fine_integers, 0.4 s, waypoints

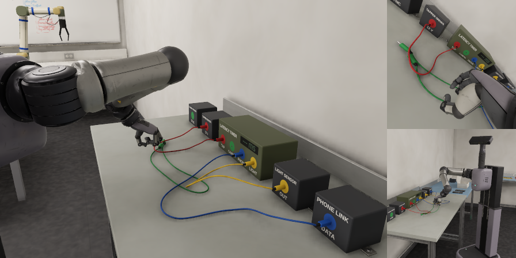R 491 -87 876, 11 6 -99, 47 -88 0, 8, tips 15 25 91, 15 54 92, 5 37 62, -8 34 55. Base. Camera -349 -632 1292, 86 39 -33, 41 -91 -1
49134,-8675,87570,-30142,-7554,-1815,811,1451,2465,9089,1458,5392,9171,472,3680,6235,-831,3374,5517,0,0,0

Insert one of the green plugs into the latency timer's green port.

50650,-7803,82088,-29766,-8703,-1765,811,1460,2456,9090,1502,5438,9162,459,3711,6260,-832,3374,5527,5,3,0
